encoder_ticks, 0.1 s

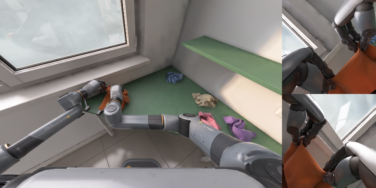R joints 44 9 -79 90 -33 -85 83, 537 149 934, 65 -6 -76, 76 15 64, 0, tips 16 39 124, 24 53 125, 6 55 126, -13 47 121. L joints -5 65 -23 113 5 2 41, 571 252 935, 61 -26 -75, -58 50 -64, 0, tips 15 -36 124, 24 -52 125, 6 -53 126, -12 -44 119. Torso joints 657. Base. Head 0 50. Camera 127 1 1407, 64 0 -77, 0 -100 0
2553,2150,1155,3077,1667,1084,2995,0,16,39,124,24,53,125,6,55,126,-13,47,121,1988,2789,1787,3333,2105,2074,2512,0,15,-36,124,24,-52,125,6,-53,126,-12,-44,119,657,0,0,2048,2049,2622

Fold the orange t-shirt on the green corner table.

2547,2142,1116,3061,1635,1067,3026,0,21,68,110,23,36,116,6,43,120,-12,47,121,1937,2741,1815,3328,2079,2108,2475,0,20,-67,110,22,-33,117,6,-42,120,-13,-45,119,658,0,0,2048,2049,2622
